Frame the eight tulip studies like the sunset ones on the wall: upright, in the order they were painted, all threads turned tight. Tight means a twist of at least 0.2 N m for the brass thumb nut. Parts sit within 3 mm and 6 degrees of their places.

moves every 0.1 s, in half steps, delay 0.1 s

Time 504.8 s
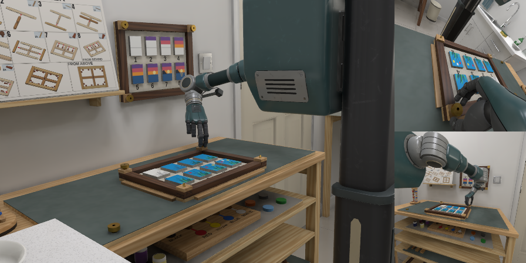C511 R503574570500600500515500401029t515524625i524569626m506568625r490540566l478539559e559505550

hold
R498498497500500500500t500504500i499495500m500498501
Rt500506500i499494500m500496501
Rt500506500i500493500m500495500
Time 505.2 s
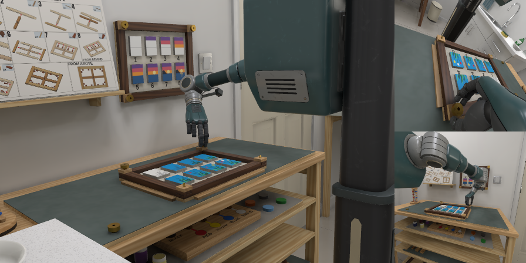C511 R503574571501600500515500401025t515527625i524566626m506567625r490540566l478539559e559505550

Rt500505500i500498500m500494500
Rt500500499i500499499m500497499
Rt500508497i499494498m500497498r500500499
Rt501513496i499491497m500495497r500500497l501501498
Rt501513497
R502498496500510500500i499492498m499494498r500500497l501501497
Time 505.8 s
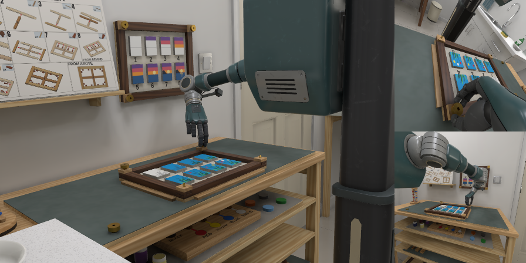C511 R503574570501600500515500401019t515530624i524564626m507564625r490540565l479539559e558505550

R502498496500544500500r500500497
R500500497500578500500r500500497l500500498e572502514
R500500497501596502500t502513496i498492498m500495498r500500497l500500498
R500498497501600502500t502515496i498491498m500494498l500500498
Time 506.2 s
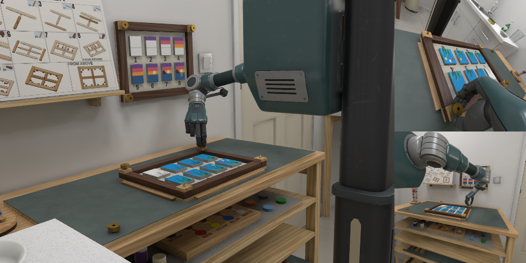C511 R503574570501600500486500401018t514530624i525563626m506563625r490540561l479540555e566506552

R500498497498600501500t503517495i498490497m500493497r500501497l500501498e604494503
R500500497498600501500l500501498
R500500497501600502500l500501498
R500498497501598502500r500501499e577476493
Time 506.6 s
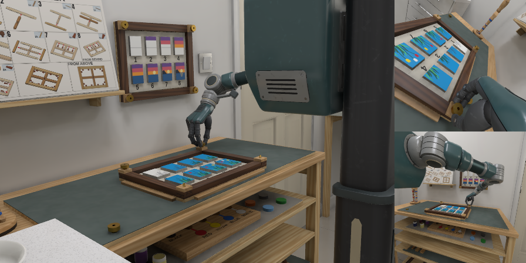C511 R503574570501600500424501435017t515531624i524563626m506563625r490541558l478541553e588504553

R500498497500584503500e549468496
R500500497498572501500
R500500497500566500500r499501499l500501499
R500500497500562500500
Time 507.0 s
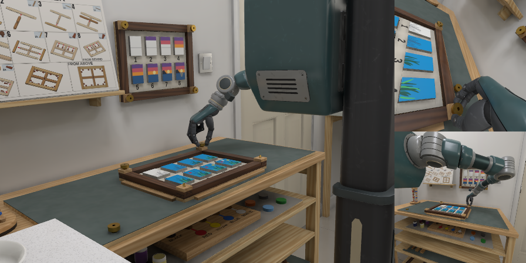C511 R503574570500600499400500490017t515530624i524563626m506563625r490541557l478541551e600498552

R499500496500558500500e501476502
R499500496500556500500
R499500496500560500500
R500500497500568500500t503516495i498491497m500494498r500501500
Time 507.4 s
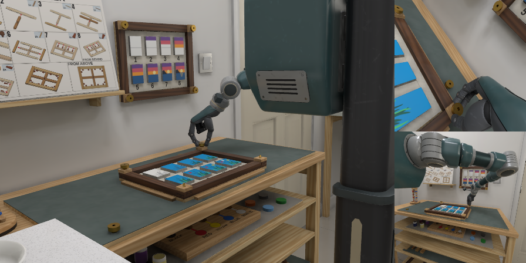C511 R503575570500600499405500532017t514530624i524563626m506563625r490542556l478542551e601494552

R499500498500576500500t504517495i498490497m500493498
R499500498500586500500
R499498498500594500500e449520508
R499500498500598500500
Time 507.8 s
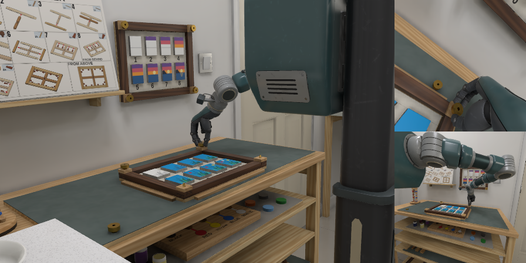C511 R503574570500600499435501576017t515531624i524563626m506563625r490543556l478542551e598498553

R498500497502600499500e420520506
R499498498500602500500
R499500498499602498500e412520498
R499500498499592498500
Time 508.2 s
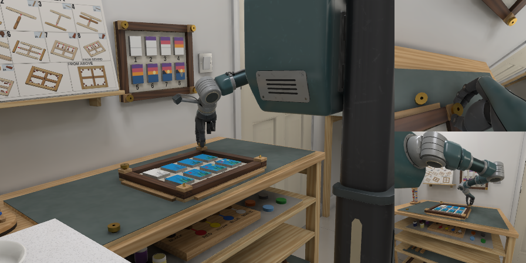C511 R503574570499600500500500600017t515530624i524562626m506563625r490543556l478542551e583502554

R499498498499578498500
R500500497499550498500
hold
hold
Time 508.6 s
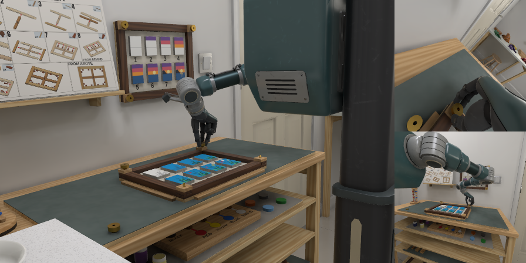C511 R503574570499600500551500586017t514530624i524562626m506563625r490543556l478542551e570506552

R500498497500488500500t504515496i498492498m500495498
R500498497500470500500t501507498i499497499m500498499
R500500497500442500500t499500500i500500499m500501500e543478508
R499500498500418500500t499499500i500501500
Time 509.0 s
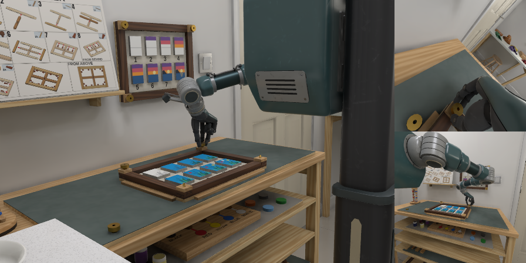C511 R503574570500600500544500590018t516530625i524563626m506563625r490543556l478542551e572506553

R500498497500406500500t499498500i500501500m500502500
R502498496500404500500t499498500i500502500m500502500
R502500496500404500500t499496500i500504500m500504500e579480497
R500500497501404502500t500497500i500504500r500500503l500499501
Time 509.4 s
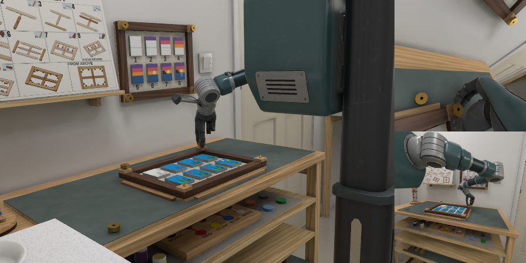C511 R503574570500600499483501598023t515527625i524565626m506565625r490543556l478542551e587501554

R500498497501404502500t500499500r500499504l501498505
R500500497500406500500t501500500r500498507l501497505e547478493
R500498500500418500500r500499504l501498505e525470497
R500496500498432501500r500500503l500500503
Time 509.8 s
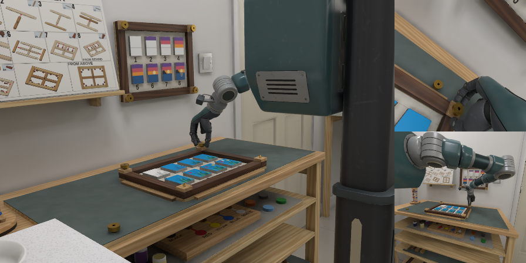C511 R503575569501600500424501565029t514525625i524569626m506569625r490542561l478540555e599497552

R500498500498438501500r500500502l500500503
R500500500501442502500r500500502
R500498500501444502500
R500498497500444500500r500499501
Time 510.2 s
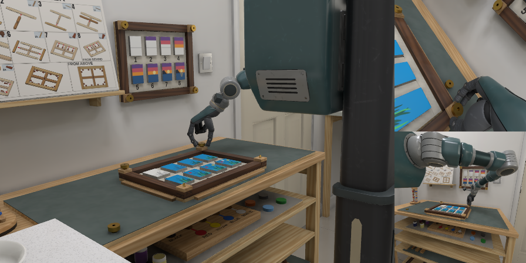C511 R503575570500600499403500523029t515525625i524569626m506569625r490541564l478539559e600493552

R499498496500440500500r500499501e490536500
R499498496500432500500l501500501e484552499
R501500494500422500500
R499498496501412502500
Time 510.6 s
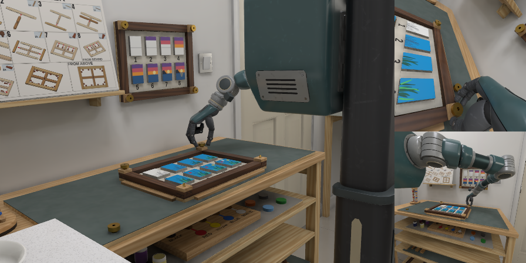C511 R503575570501600499402501480029t515525625i524569626m506569625r490540566l479539559e598499552

R498498497501406502500
R498498497500404500500
R499498496502404499500
R500498497502402499500e389506494
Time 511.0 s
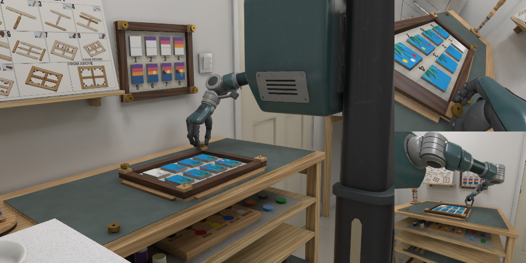C511 R503575570500600499434500425029t515525625i524569626m506569625r490540566l479539560e584505553

R502498499502404499500
R500498497502414499500e401492486
R500498497503428498500
R502496499503454498500
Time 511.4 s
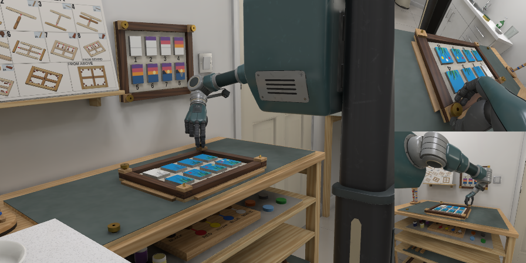C511 R502575570500600499495499400029t515525625i524569626m506569625r490540566l479539560e564506551

R502498499502482499500
hold
hold
Rt500504500i500497500m500498500
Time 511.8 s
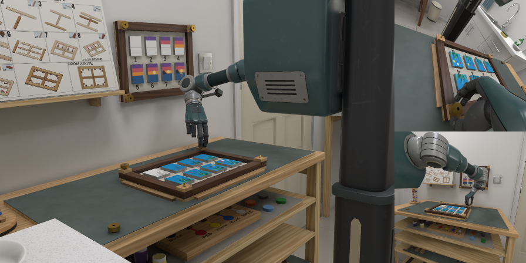C511 R503574570500600500515500401029t515525625i524569626m506569625r490540566l479539560e558505550

Rt500506500i500494500m500495500
Rt500506500i500494500m500495500
Rt500505500i500493500m500495500
Rt500500499i499499500m500495500
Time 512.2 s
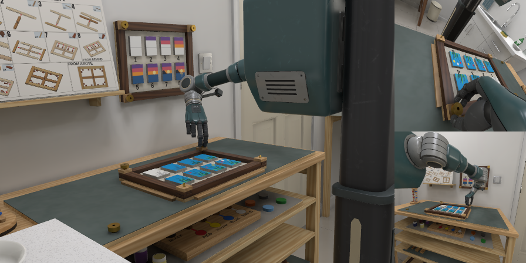C511 R503575570500600500515500401021t515529625i524565626m506565626r490540566l479539560e558505550

Rt500507498i499495498m500498499l500500499
Rt501514496i498492497m500495497r500500497l500500498
Rt501517495i499491497m500494497l501500497
R500498497500504500500r500500497
R502498496500536500500r500500497l501501497
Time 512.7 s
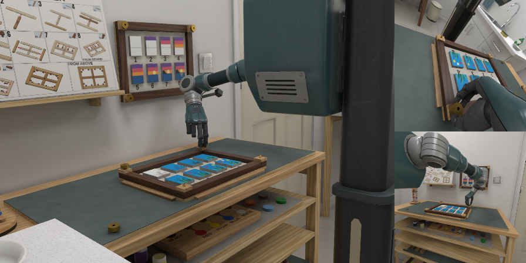C511 R503575570500600500515500401018t515531624i524564626m506563625r490540563l479539557e558505550

R502498496500574500500t502512497i498492498m500495498e566500516
R503498498500594500500r500500497l500500498
R502498496500598500500t503514496m500494498r500500497l500500498
R502498496500600500500t503516495i498491497m500493497l500500498e608492506
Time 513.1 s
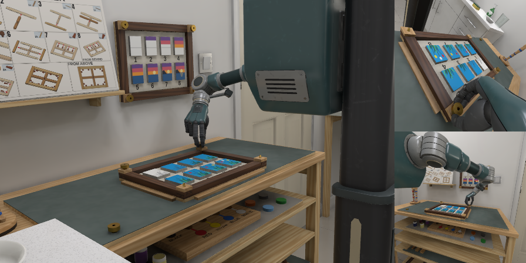C511 R503575570501600500464500407018t514530624i524564626m506564625r490540560l479540554e570505553

R502498496500602500500t503518495i498490497m500492497r500501498l500501498
R502498496501602502500r500501498
R502498496501598502500l500501499
R502498496500586503500r500501499l500501499e555470494
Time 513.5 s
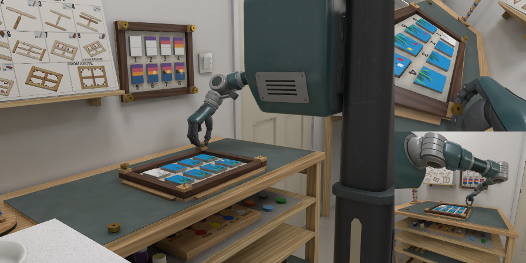C511 R503575570501600500411501454018t514531624i524564626m506564625r490541557l479541552e591502553

R500500497500572503500
R500500497500564500500
R502498496502560499500t503516495r499501499
R499498496500558500500t503512496i499492497m499494497e501474502
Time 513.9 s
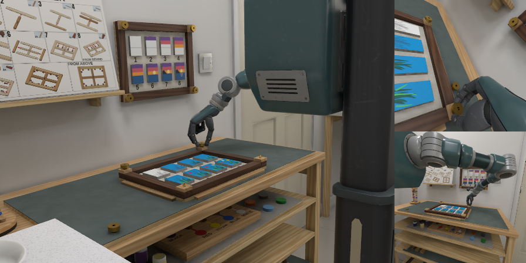C511 R503575570501600499400501504018t515531625i524564626m506563625r490542557l478541551e600496552

R501500494500556500500t503514495i499491497m499493497
R501500494500556500500t503513496m500494497
R501498494500562500500t503515496r500501500
R499498496500570500500t503516495i498490497m500492497
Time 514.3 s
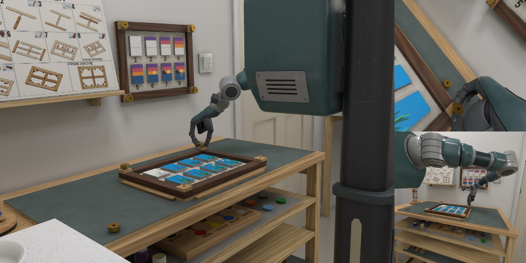C511 R503575570500600499410501543018t515531624i525563626m506564625r490542556l478541551e601493552

R499498496500578500500t503517495e476514505
R499498496500588500500
R499498498500598500500
R499498498500602500500e421518508
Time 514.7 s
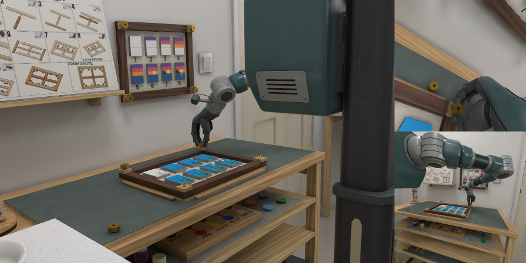C511 R503575570499600499448501586017t515531624i525564626m506563625r490543556l478541551e596497553

R499498498500602500500
R499498498500600497500
R500498497499596498500e415520495
R500498497499586498500
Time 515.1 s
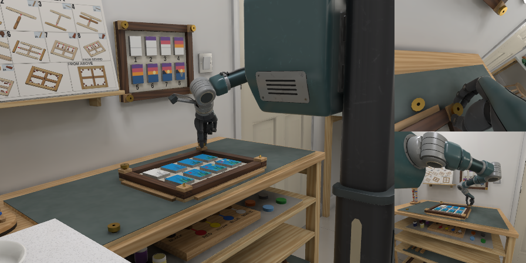C511 R503575570499600500517500598017t515530624i524563625m506563625r490543556l478541551e580501554

R500498497499566498500
R500498497500536497500
hold
hold
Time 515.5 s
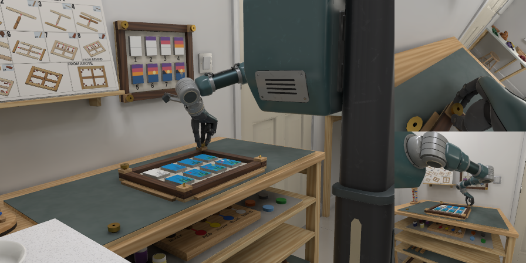C511 R503575570499600501553500585017t515530624i524563625m506563625r490543556l478541551e570504553

R500498497499488498500t503516496i498492498m500494498
R500498497500470500500t501507498i499497499m500497499
R502498499500442500500t500499500i501500500m500501500
R502498499500418500500i500501500e567478508
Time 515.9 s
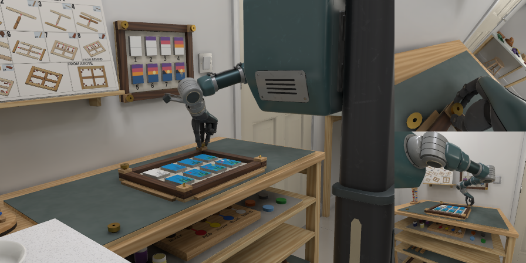C511 R503575570499600501540500592019t515530625i524564626m506563625r490543556l478541551e571503553

R500498497500406500500t499499500i500502500m500502500
R502500496500402500500t499499500i500503500m500503500
R502500496500402500500t499497500i500504500m500504500e579480497
R502500496500404500500
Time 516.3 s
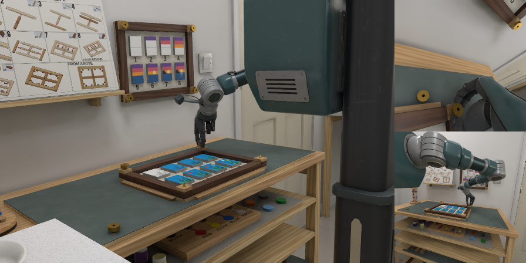C511 R503575570500600500474500597024t515527625i525566626m506566625r490543556l478541551e586500554

R500498497500404500500r500499502l500499502
R500500497500404500500r500498506l500499503e547476493
R500500497500418500500r500499504l501497504
R500498500500434503500i499500500r500497504l501499505e512474499
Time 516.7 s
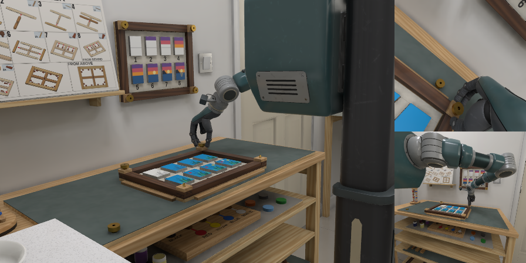C511 R503575570501600499419501558029t515525625i524569626m506568625r490541560l478540554e599495553

R500498500498442501500r500498504
R500496500500446500500l500501503
R499498498501448502500l500500502
R500500497501448502500r500501501e496520501
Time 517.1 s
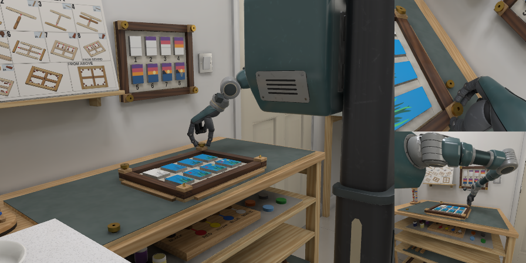C511 R503575570501600499402501521029t515525625i523569626m506568625r490539564l478540558e600490553

R500500497500446500500r500501501e499540498
R500498497502434499500e487558499
R502498496500422500500r500500501
R499500496500414500500
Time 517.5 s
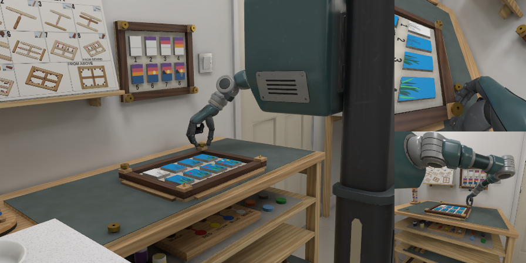C511 R503575570501600500402501478029t515525625i523569626m506568625r490540565l478539559e599497552

R496498495500408500500
R496498495500404500500
R499498496501402502500e404514501
R502500496501402502500
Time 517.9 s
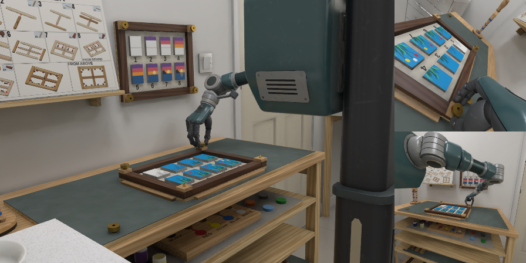C511 R503575570501600499437500422029t515525625i523569626m506568625r490540566l478539559e585504553

R502498499502402499500
R500498497503410498500e396496487
R500496497503422498500
R502496499502446499500
